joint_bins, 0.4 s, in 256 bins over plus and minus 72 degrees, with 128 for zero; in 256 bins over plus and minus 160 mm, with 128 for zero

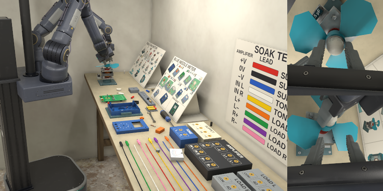R joints -45 49 -30 115 -45 -29 -8, 508 51 176, 54 54 -64, 84 -29 47, 40. L joints -28 49 -24 85 -2 53 121, 530 110 163, 0 0 -100, 95 32 0, 37. Torso joints 575. Base. Camera -445 -1731 646, 55 77 -34, 82 -57 3

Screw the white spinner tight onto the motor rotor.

128 128 128 128 128 128 128 93 115 135 105 128 152 130 194 85 128 128 128 128
